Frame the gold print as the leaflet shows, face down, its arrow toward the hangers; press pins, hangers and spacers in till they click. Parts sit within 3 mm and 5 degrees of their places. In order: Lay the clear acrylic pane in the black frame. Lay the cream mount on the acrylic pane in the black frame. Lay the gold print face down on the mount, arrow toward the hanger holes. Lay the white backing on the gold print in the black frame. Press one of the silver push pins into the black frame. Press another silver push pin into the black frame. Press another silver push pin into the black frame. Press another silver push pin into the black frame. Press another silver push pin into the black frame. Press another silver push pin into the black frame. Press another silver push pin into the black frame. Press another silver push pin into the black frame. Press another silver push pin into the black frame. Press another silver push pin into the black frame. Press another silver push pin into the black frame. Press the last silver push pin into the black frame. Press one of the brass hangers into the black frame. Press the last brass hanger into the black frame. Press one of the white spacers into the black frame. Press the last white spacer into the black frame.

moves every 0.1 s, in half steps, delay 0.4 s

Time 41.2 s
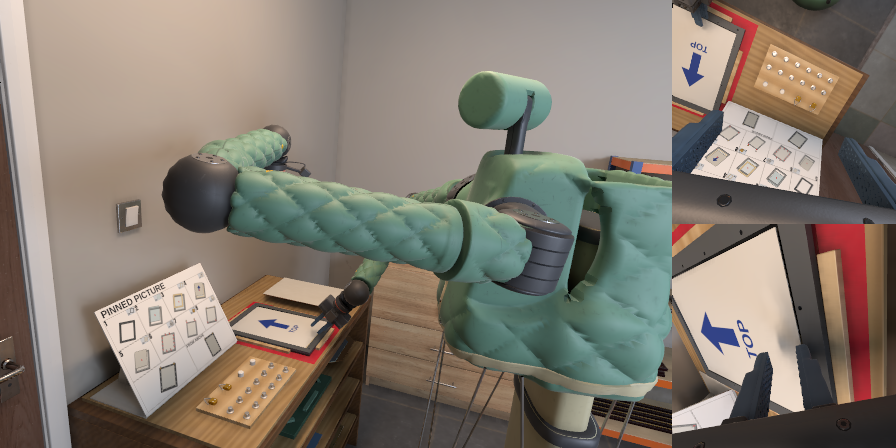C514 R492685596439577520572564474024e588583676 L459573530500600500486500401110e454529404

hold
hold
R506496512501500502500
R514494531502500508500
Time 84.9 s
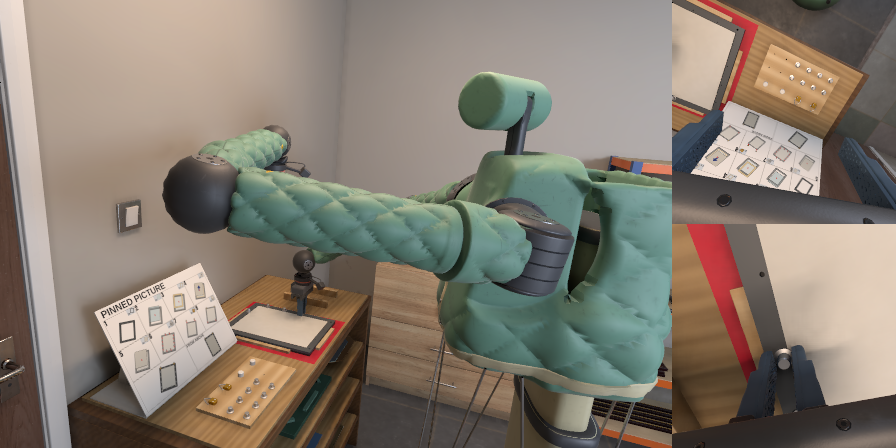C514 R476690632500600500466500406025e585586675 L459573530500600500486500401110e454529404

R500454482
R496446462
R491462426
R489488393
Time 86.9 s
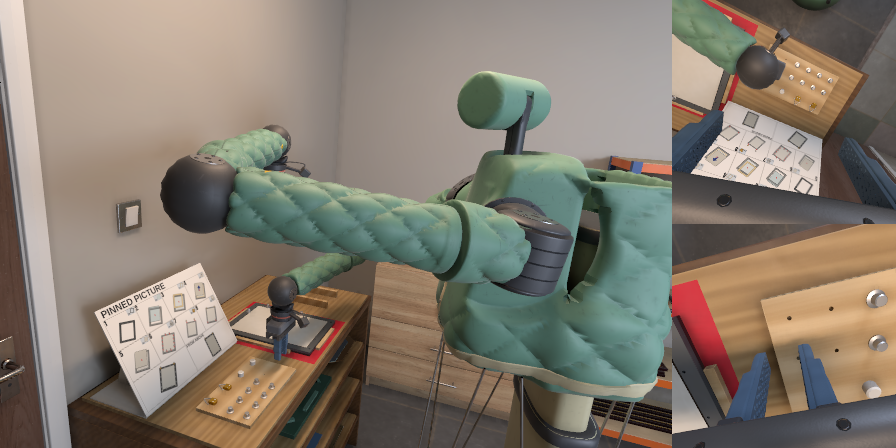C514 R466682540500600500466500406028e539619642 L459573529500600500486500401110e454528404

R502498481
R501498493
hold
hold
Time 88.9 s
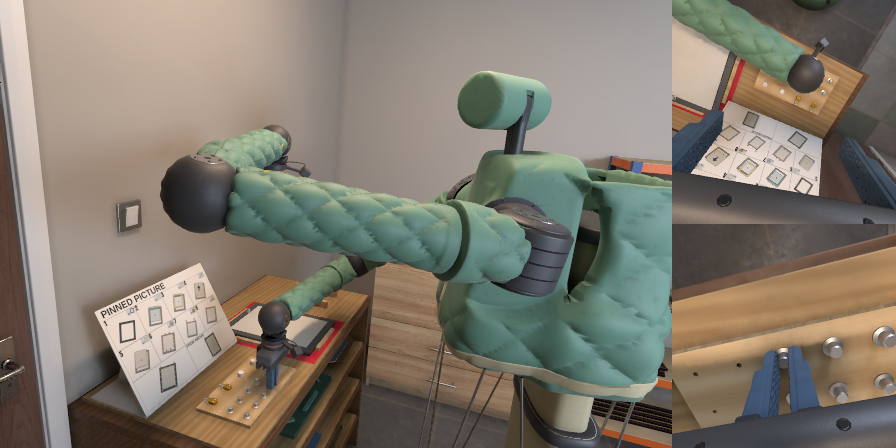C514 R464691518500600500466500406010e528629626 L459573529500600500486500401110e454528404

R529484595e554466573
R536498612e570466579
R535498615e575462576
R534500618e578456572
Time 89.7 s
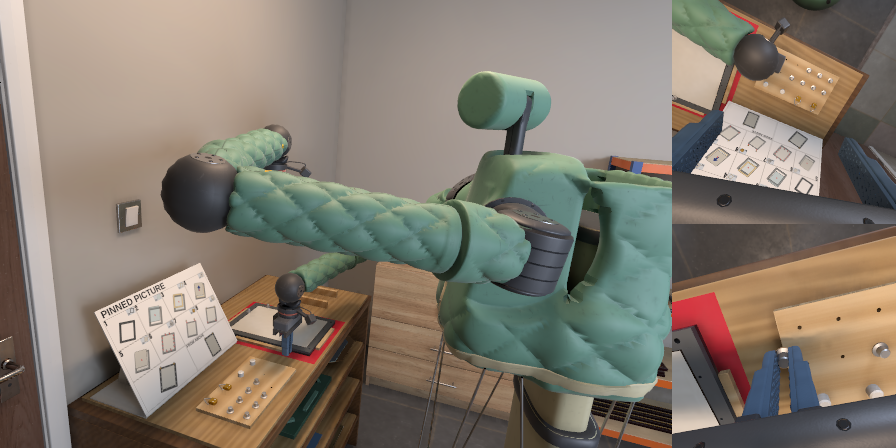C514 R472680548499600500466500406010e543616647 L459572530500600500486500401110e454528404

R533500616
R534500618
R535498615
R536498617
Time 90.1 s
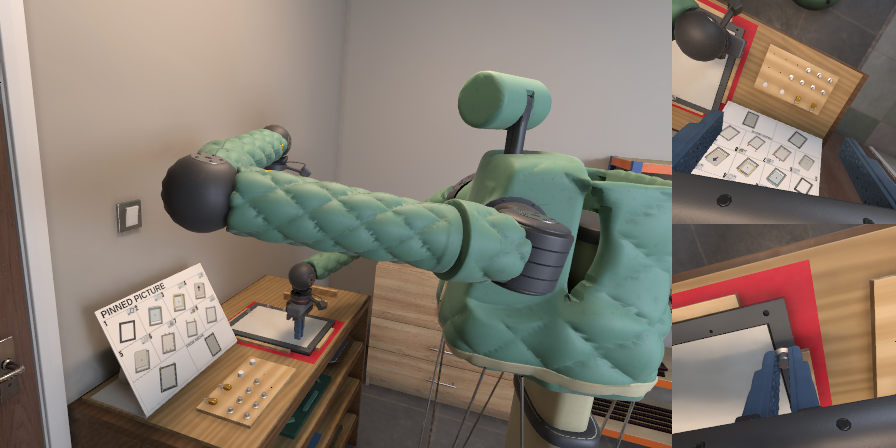C514 R479681574499600500466500406010e562604662 L459573529500600500486500401110e454528404

R534498613e558444524
R530500602e546448519
R525500586
R517498559
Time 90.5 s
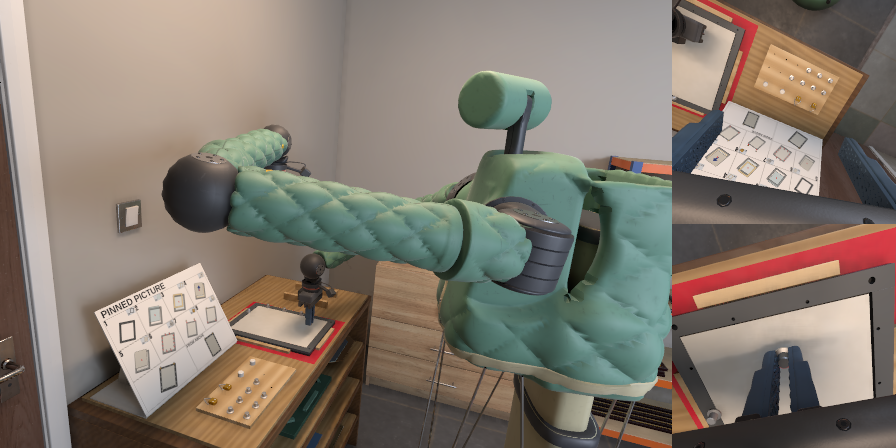C514 R486681600500600500466500406010e581591672 L459573530500600500486500401110e454528404

R512496532
R507496514
R504498503
R502498499
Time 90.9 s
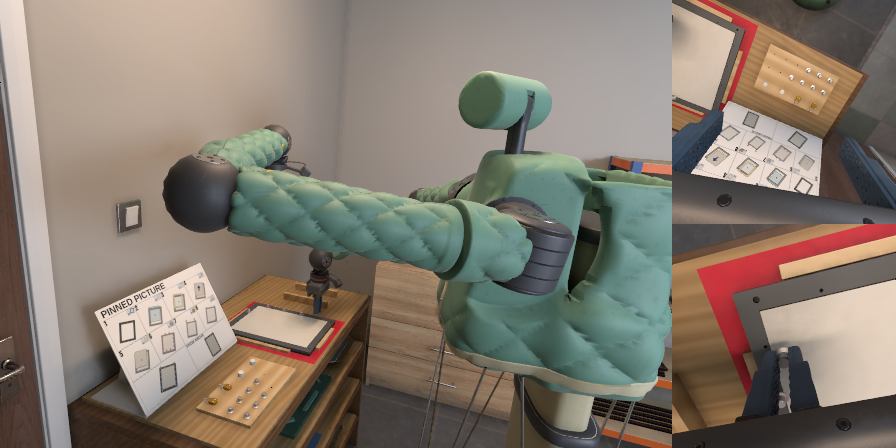C514 R492682622500600500466500406010e594578677 L459572530500600500486500401110e454529403

R502496499
hold
hold
R504506498
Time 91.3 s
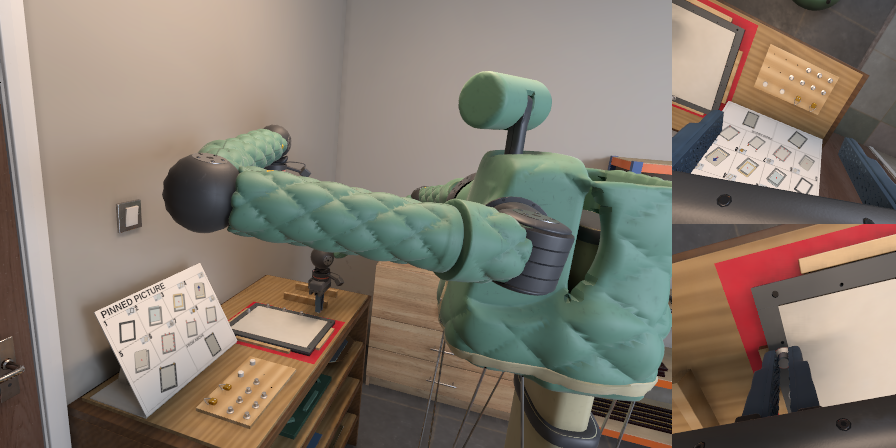C514 R493682625500600500466500406010e597576678 L459573530500600500486500401110e454529403

R504516498
R504524498
R501526497
R501524497
R504522498
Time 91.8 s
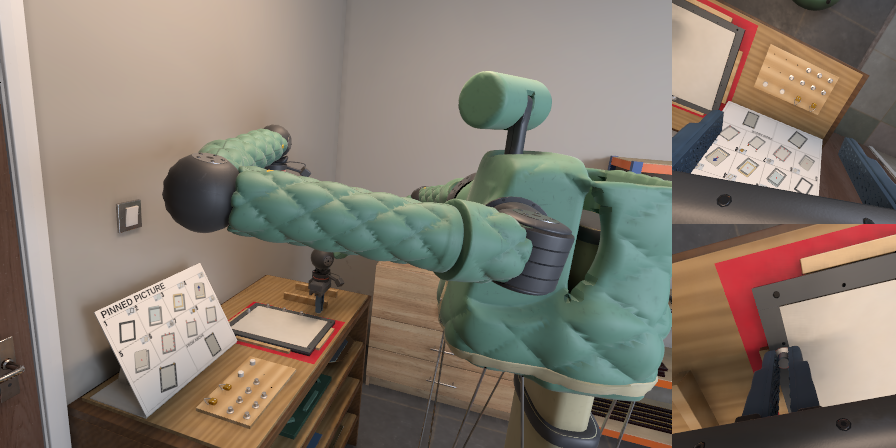C514 R493683625500600500466500406010e597576678 L459573530500600500486500401110e454529404

R505522497500500500500
R507526496
hold
R507518496
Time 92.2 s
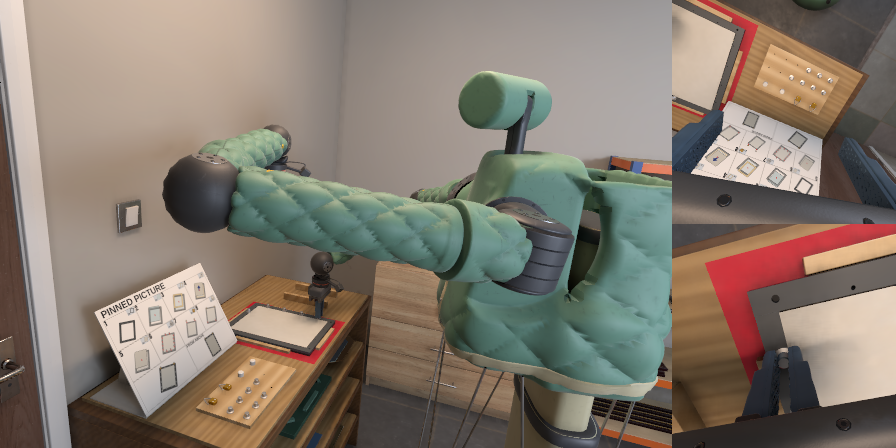C514 R493688625500600500466500406010e595579677 L459572530500600500486500401110e454529404

hold
hold
R504508498
R504498498499500498515
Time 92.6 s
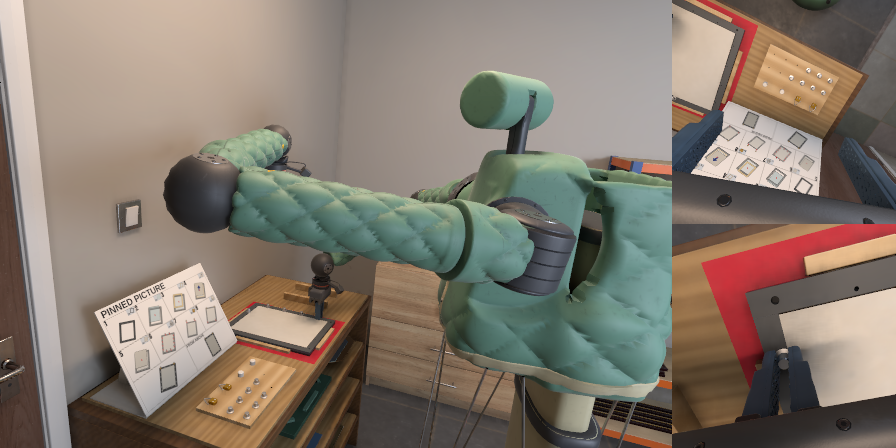C514 R493690625499600500466500406010e595579677 L459573529500600500486500401110e454529404

R501496497
hold
hold
R505492497
R504480498
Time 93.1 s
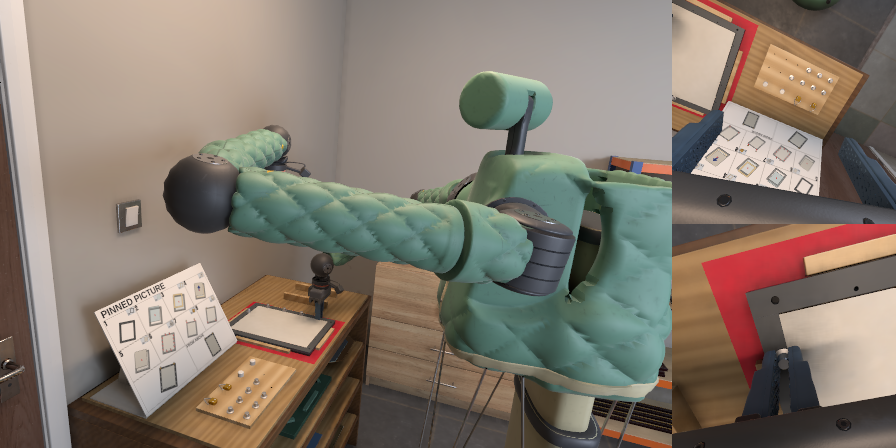C514 R493690625500600500466500406011e595580677 L459573530500600500486500401110e454529404

R502464495
R493452477
R481448451
R467468415
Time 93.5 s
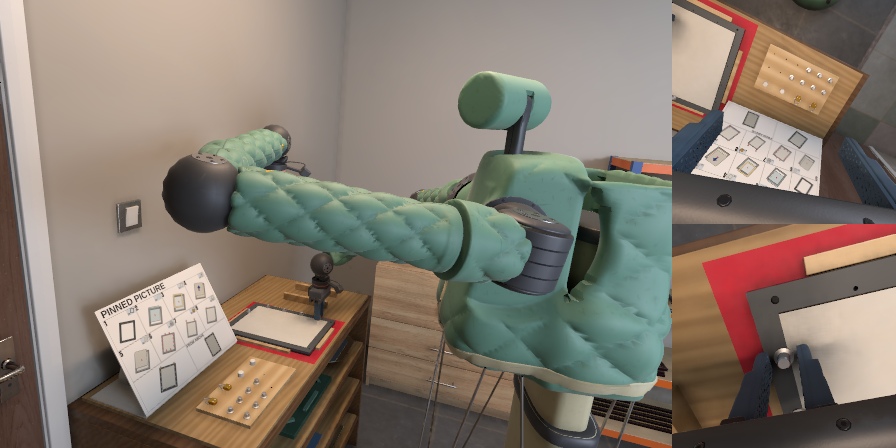C514 R493689625500600500466500406025e595579677 L459572530500600500486500401110e454529403

R455492388e417566475
R451502375e404574467
R452502376e403572460
R453502374
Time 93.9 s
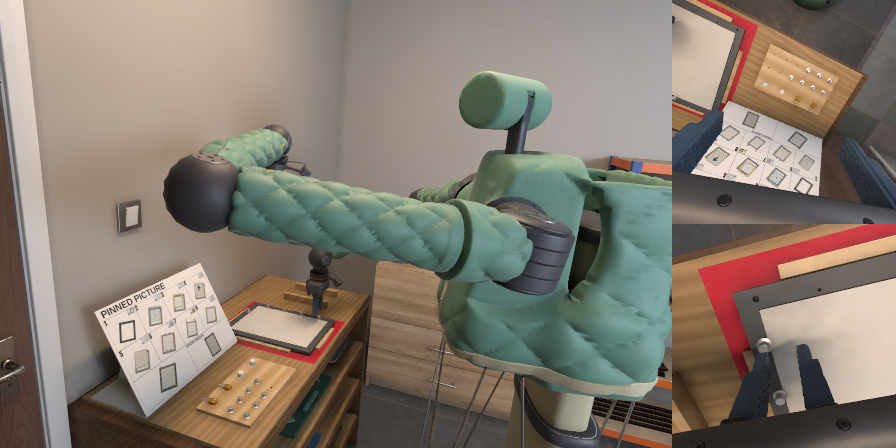C514 R490680618500600500466500406025e594578677 L459572530500600500486500401110e454529403

R452502372
R453502374
R453502374500500500503
R452502372e395560424
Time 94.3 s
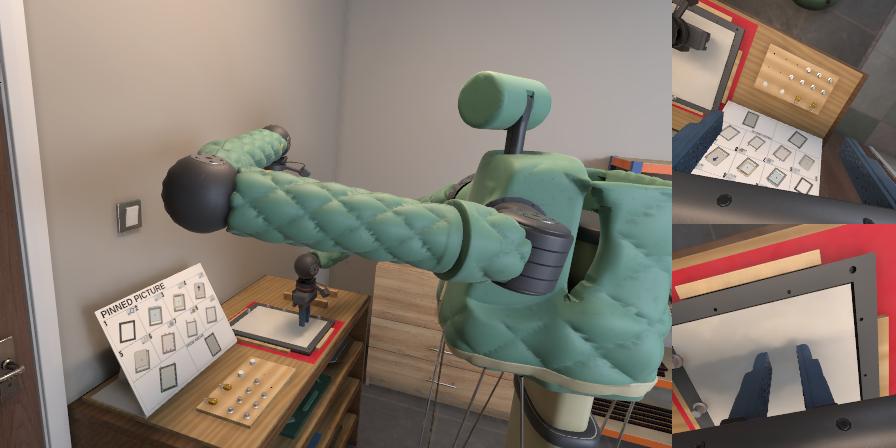C514 R479681591500600500466500406025e576592671 L459573530500600500486500401110e454529404

R451502370e397552418
R450502373e402550411
R451502375e407546407
R457502383e416540411
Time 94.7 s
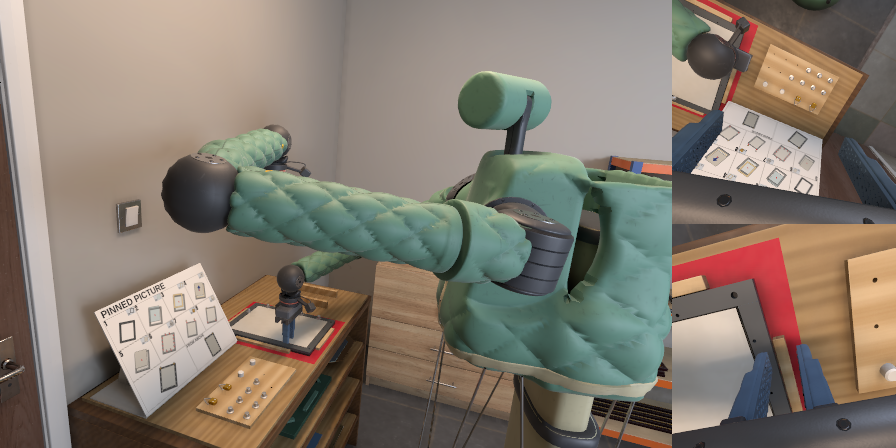C514 R469682563501600500466500406025e555608658 L459572530500600500486500401110e454528404

R465500401e432530420
R474498428
R486498460
R494498480
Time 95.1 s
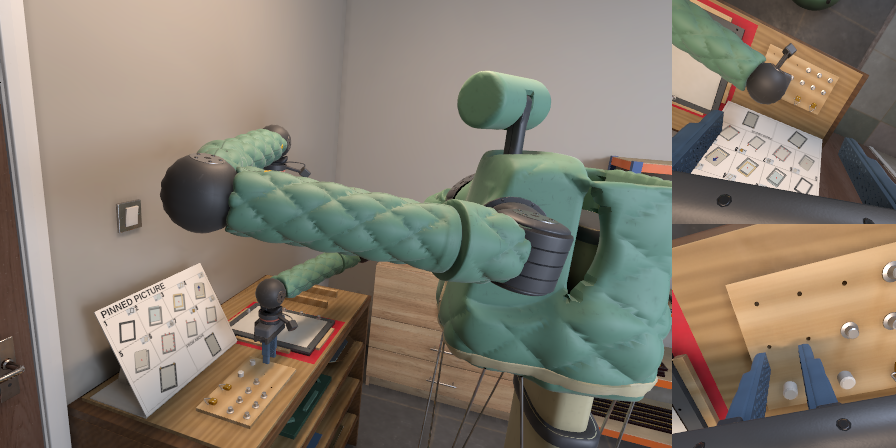C514 R457683536501600500466500406028e534619639 L459573529500600500486500401110e454528404

R498498492
hold
hold
hold
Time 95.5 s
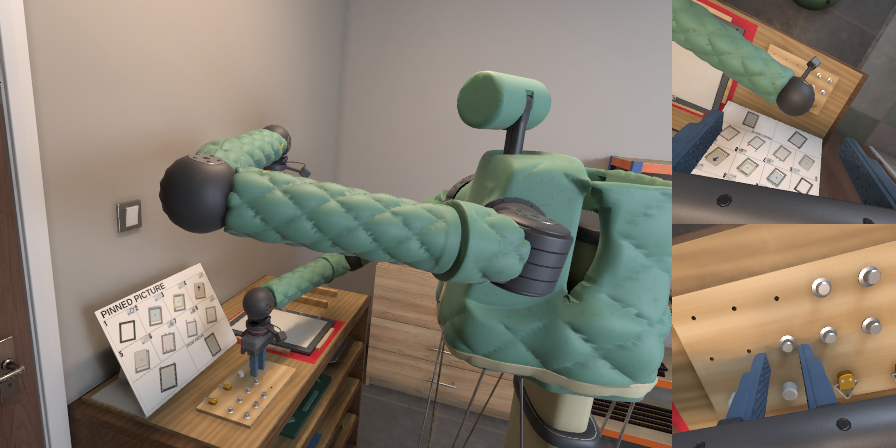C514 R452683522501600500466500406028e524623627 L459573529500600500486500401110e454528405

R502504499
R502514499
R502522499
R502526499501498502500
R502524499
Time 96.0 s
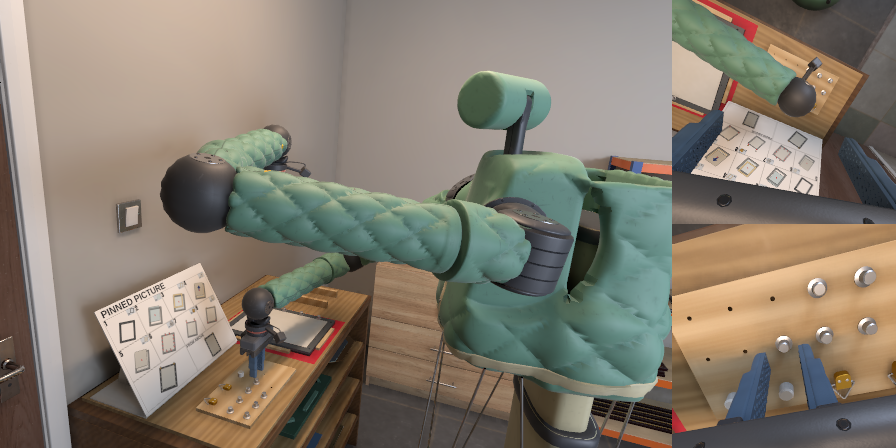C514 R452683522500600500466500406028e523623626 L459573530500600500486500401110e454528404

R502516499500500500472
R503506496
R503500496
hold
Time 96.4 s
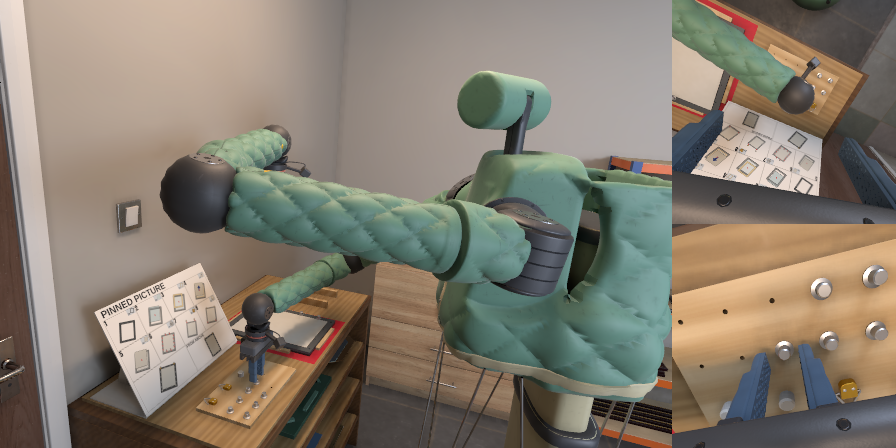C514 R452688522500600500467500406028e524625625 L459573530500600500486500401110e454528404

R502498499
hold
R502496499
R502482499
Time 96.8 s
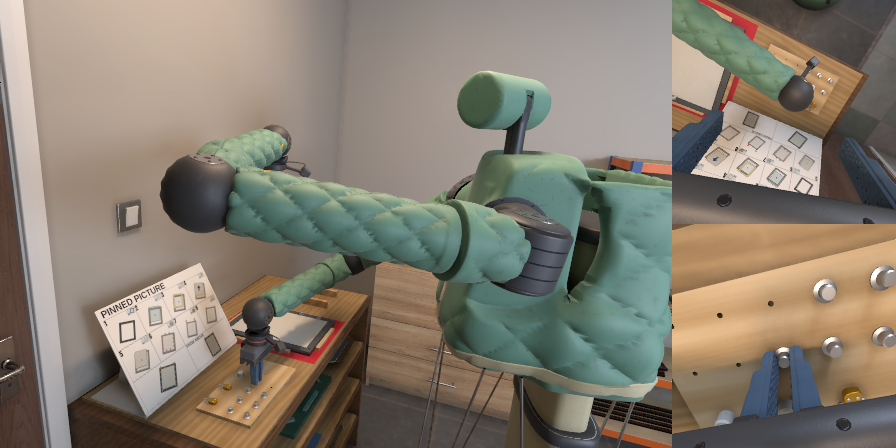C514 R452691522500600500467500406011e524626625 L459573530500600500486500401110e454528404

R503466501
R512450514e496478518
R523442535
R540460569
R559486600
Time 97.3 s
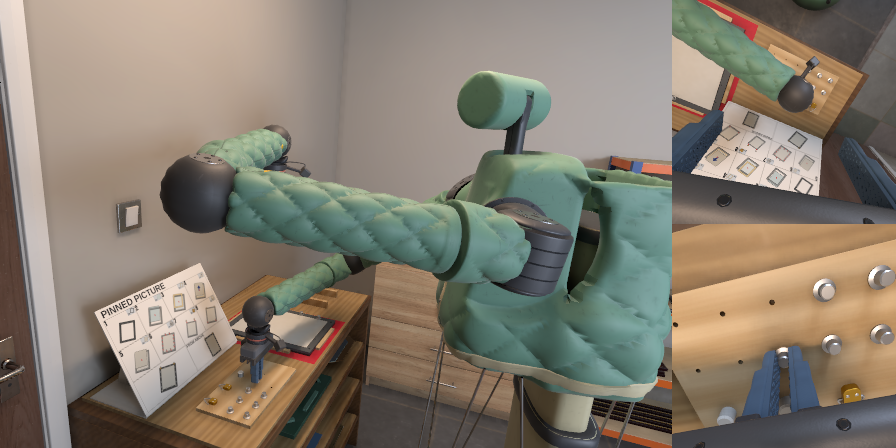C514 R452689522500600500467500406010e524626625 L459573530500600500486500401110e454528404

R569500615e587466585
R569502615e589458585
R569502615e592454578
R566500610e590452570
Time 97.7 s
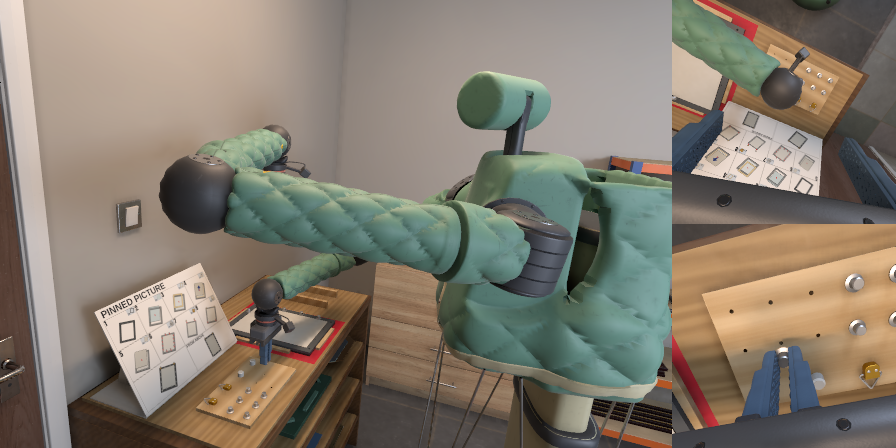C514 R458680534500600500466500406009e529620634 L459573529500600500486500401110e454528405

R565500613
R567500616
R568500618
R568500614
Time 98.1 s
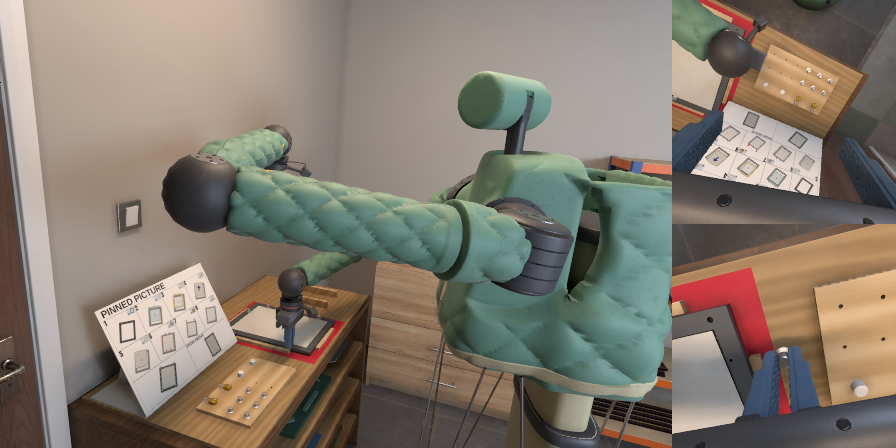C514 R473681560500600500467500406010e551611654 L459572530500600500486500401110e454528404

R563500605
R553498590
R538500564
R519498533
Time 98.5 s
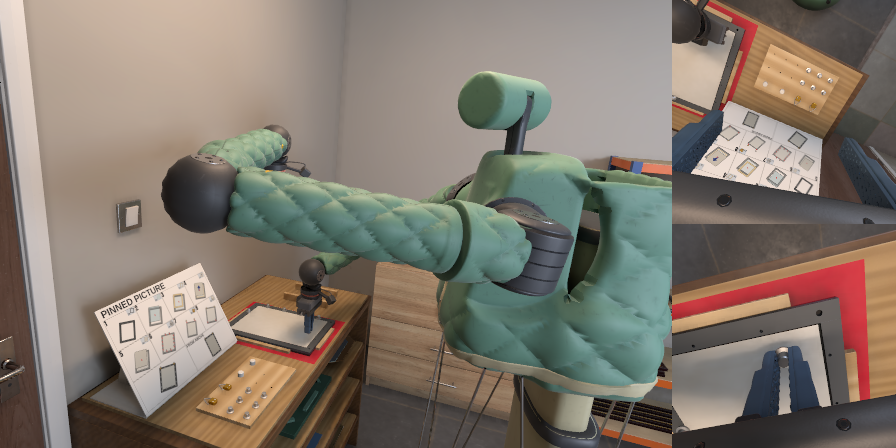C514 R488681586500600500467500406010e574597669 L459573530500600500486500401110e454528404

R510498515
R505498504
hold
hold
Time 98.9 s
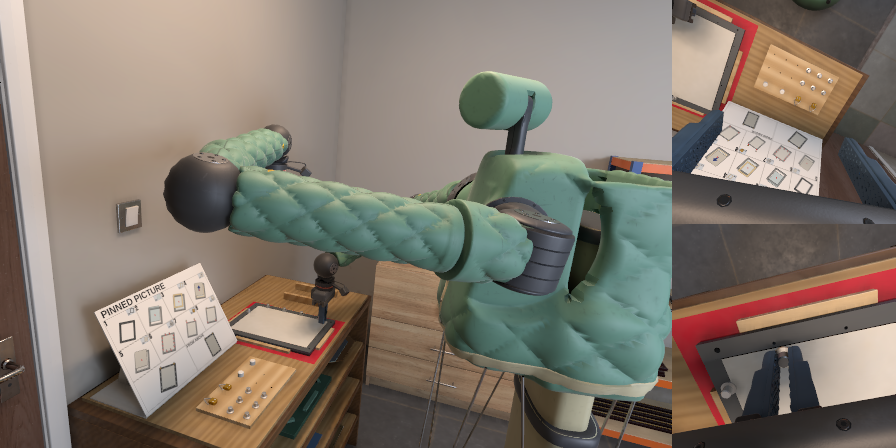C514 R498682603500600500467500406010e591584676 L459572530500600500486500401110e454529403

hold
hold
R502506499
R501516497e485510497
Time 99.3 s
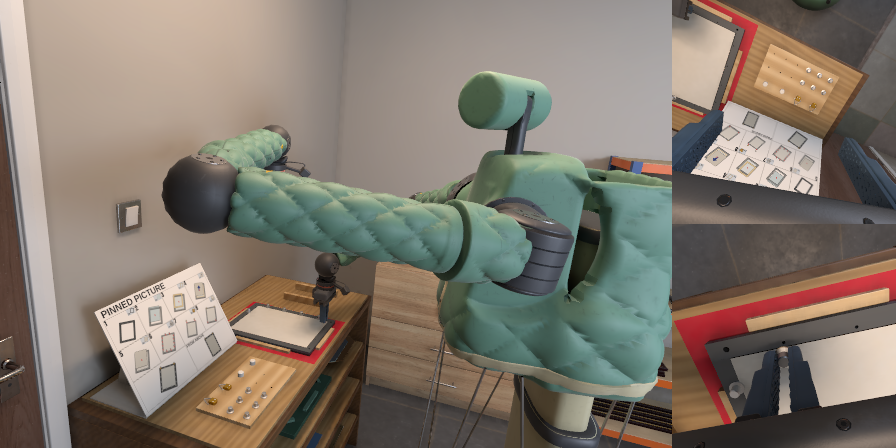C514 R498682605500600500467500406010e593582676 L459573530500600500486500401110e454529404

R501522497
R503524496
R504524498
R504522498
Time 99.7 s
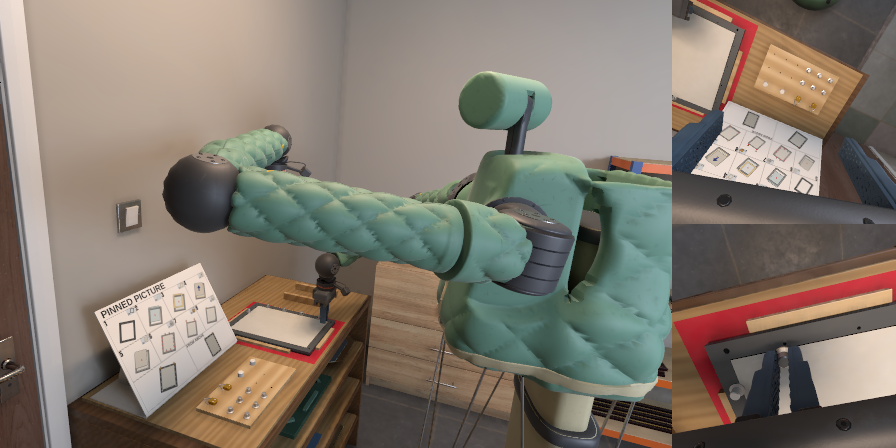C514 R498683605500600500466500406010e593583676 L459572530500600500486500401110e454529404

R505522497
R506522499
R506520499
hold
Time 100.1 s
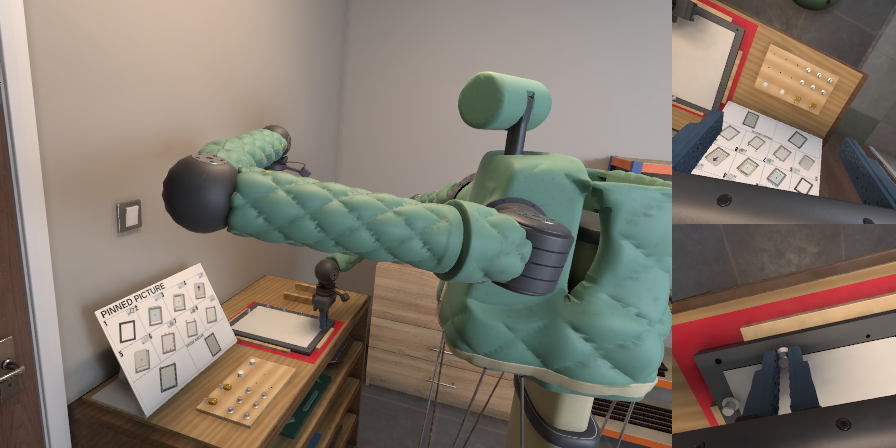C514 R498688605500600500467500406010e591585676 L459573530500600500486500401110e454529404

hold
hold
R504506498
R502498499499500498515
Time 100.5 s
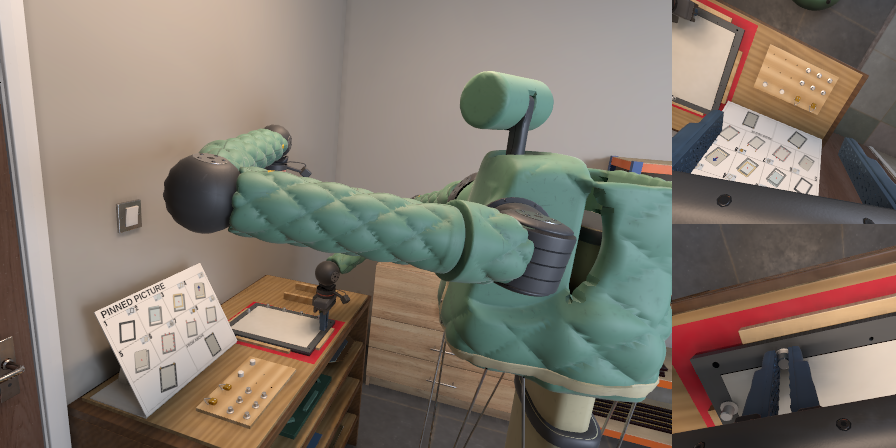C514 R498690605499600500467500406010e591585676 L459573529500600500486500401110e454529404

R501496497
hold
hold
R503492496
R503480496
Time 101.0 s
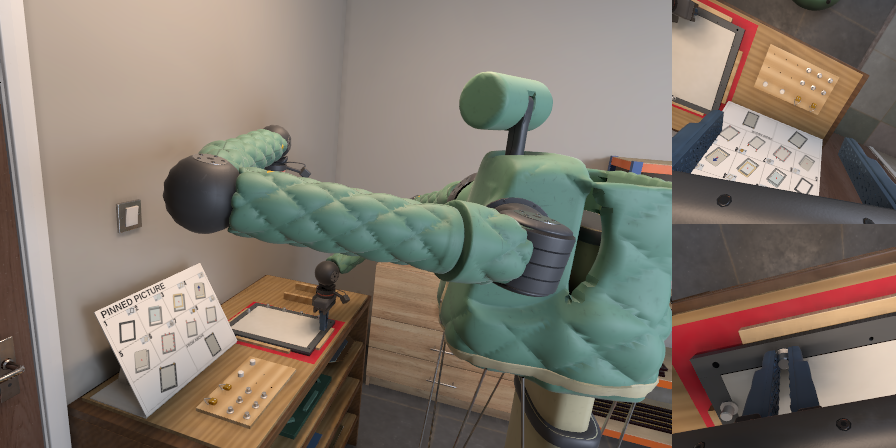C514 R498690605500600499467500406010e591585676 L459573530500600500486500401110e454529404

R502468495
R494454480
R486448460
R472466424
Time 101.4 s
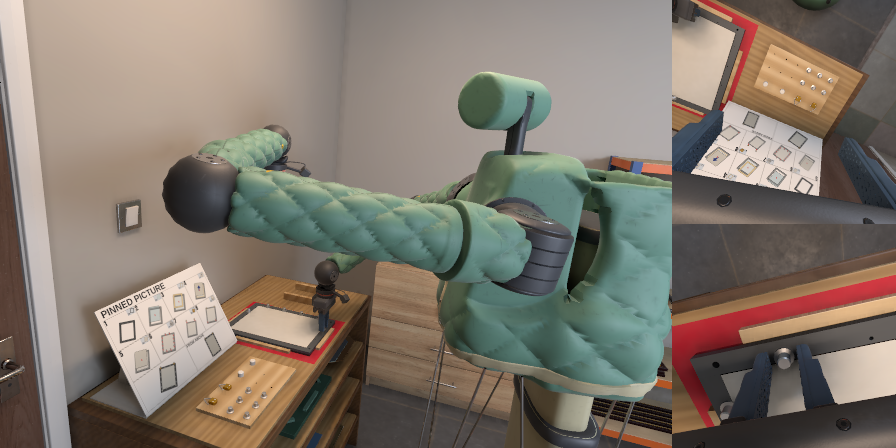C514 R498689605500600499467500406025e591585676 L459572530500600500486500401110e454529404

R459490395e413568466
R454502382e400578455
R453504375e396578448
R455504379
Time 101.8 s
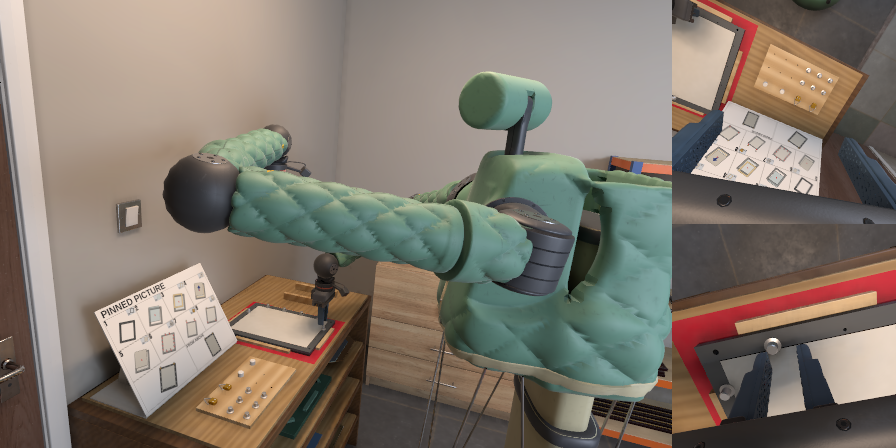C514 R497681600500600499467500406025e590584676 L459572530500600500486500401110e454529404

R454502377
R454502377
R455502375501500502503
R456502381e402554416
